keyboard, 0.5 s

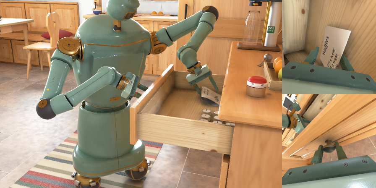R 42 454 1197, 88 47 5, -21 49 -85, 38. L 329 462 1280, 55 82 -12, -81 57 17, 64. Camera 503, 0 35 94, 100 -1 0

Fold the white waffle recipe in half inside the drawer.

R> x10 L> a20 r2 w4
